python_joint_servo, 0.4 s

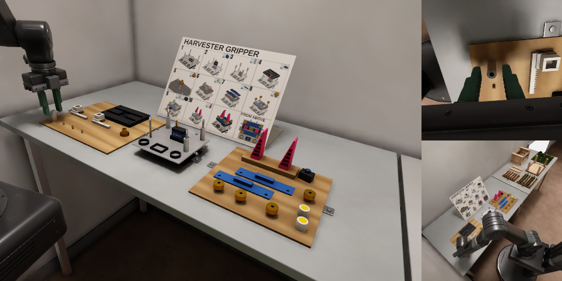R joints -35 48 90 0 42 -42, 499 231 42, 0 0 -100, 98 -22 0, 30. Torso joints 485. Base. Camera -116 -477 399, 85 24 -47, 31 -95 7
arm.servo_j([-0.616, 0.834, 1.567, -0.002, 0.741, -0.730])
arm.gripper.move(0.030)
torso.move(0.485)
base.move(0.000, 0.000, 0.000)

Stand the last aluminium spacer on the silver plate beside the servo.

arm.servo_j([-0.616, 0.856, 1.572, -0.002, 0.714, -0.730])
